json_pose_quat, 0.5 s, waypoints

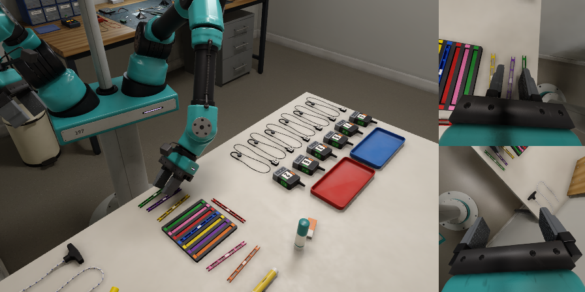R 471 -274 291, 44 35 -83, 88 -37 31, 94. L 624 -29 54, 19 -76 -63, -97 -24 0, 30. Camera 1256 -228 698, -68 40 -61, 52 86 -1
{"right": {"position": [0.471, -0.274, 0.291], "rotation": [0.014, -0.775, -0.560, -0.293], "gripper": 0.094}, "left": {"position": [0.624, -0.029, 0.054], "rotation": [0.265, 0.710, -0.556, 0.342], "gripper": 0.030}}

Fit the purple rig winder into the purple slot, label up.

{"left": {"position": [0.620, -0.029, 0.047], "rotation": [0.266, 0.712, -0.556, 0.337]}}
